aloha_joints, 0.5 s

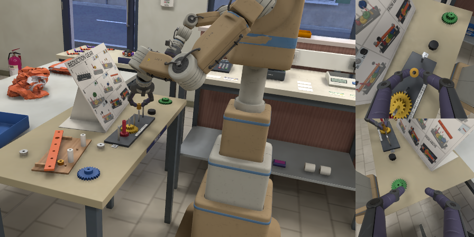R joints 50 48 -62 80 -53 4 132, 462 -241 135, 26 58 -77, 91 -41 0, 44, tips 0 -30 146, 0 30 147. L joints 32 25 -40 83 -60 -31 131, 441 125 89, 29 -48 -83, -87 -49 -2, 12, tips 0 14 146, 0 -15 146. Torso joints 614. Base. Camera -39 1356 594, 23 -89 -39, -96 -27 7
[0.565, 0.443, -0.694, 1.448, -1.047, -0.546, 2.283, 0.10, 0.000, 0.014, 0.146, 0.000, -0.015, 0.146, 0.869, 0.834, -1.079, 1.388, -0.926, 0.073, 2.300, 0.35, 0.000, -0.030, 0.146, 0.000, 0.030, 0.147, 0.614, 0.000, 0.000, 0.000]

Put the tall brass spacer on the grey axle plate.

[0.553, 0.433, -0.707, 1.406, -1.001, -0.534, 2.231, 0.00, 0.000, -0.007, 0.136, 0.000, 0.016, 0.130, 0.868, 0.834, -1.079, 1.388, -0.926, 0.073, 2.300, 0.34, 0.000, -0.030, 0.146, 0.000, 0.030, 0.147, 0.614, 0.000, 0.000, 0.000]
